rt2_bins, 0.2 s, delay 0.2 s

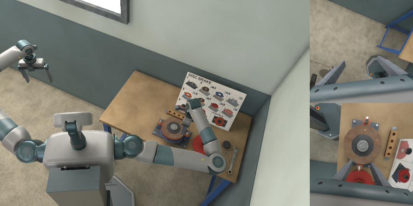R 302 -592 117, 0 0 -100, 87 -49 0, 70. L 594 323 270, 0 0 -100, 0 -100 0, 128. Base. Camera -464 -218 1442, 59 -12 -80, -8 -99 8

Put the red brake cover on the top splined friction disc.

0 112 96 128 129 128 126 99 128 128 128 128 128 128 0 128 128 128
